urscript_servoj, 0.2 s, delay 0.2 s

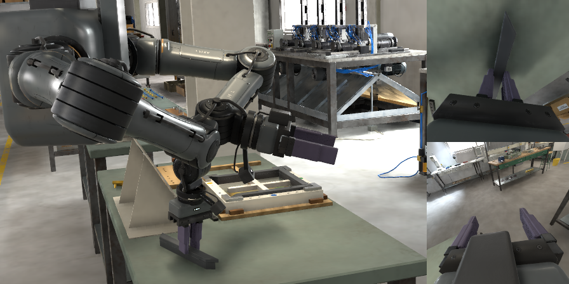R joints 91 59 -121 136 38 -73 68, 536 -202 330, 97 0 -26, 0 -100 0, 94. L joints 83 13 -123 127 -69 -16 -25, 210 108 31, -12 12 -99, -72 -70 0, 21. Torso joints 523. Base. Camera 508 -1308 575, -15 97 -20, 99 14 -6
servoj([1.5883, 1.0362, -2.1036, 2.3816, 0.6692, -1.2728, 1.1902]) # right
rq_move(0) # right
servoj([1.4547, 0.2347, -2.1468, 2.2110, -1.2090, -0.2859, -0.4348]) # left
rq_move(198) # left
set_torso([0.523])
set_base([0.000, 0.000, 0.0000])

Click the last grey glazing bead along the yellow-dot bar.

servoj([1.5889, 1.0362, -2.1047, 2.3820, 0.6703, -1.2729, 1.1896]) # right
servoj([1.5138, 0.2461, -2.0940, 2.2871, -1.2499, -0.2269, -0.3733]) # left
rq_move(255) # left
set_base([0.000, 0.000, -0.0002])
